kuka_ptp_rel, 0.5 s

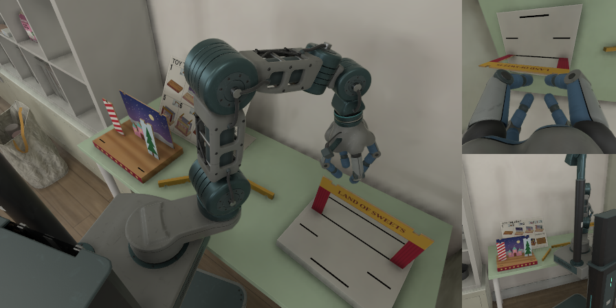R joints 52 -10 -6 116 25 56 -85, 349 -425 276, -1 -30 -95, 93 34 -12, 39, tips 0 -29 157, 28 0 157, 0 29 157, -29 0 157. Torso joints 571. Base. Camera -200 -286 809, 67 23 -71, 33 -94 0

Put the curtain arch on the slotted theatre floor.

PTP_REL {A1 5.75, A2 3.48, A3 14.97, A4 -14.84, A5 -1.60, A6 5.91, A7 -8.37}
GRIP(38.5)
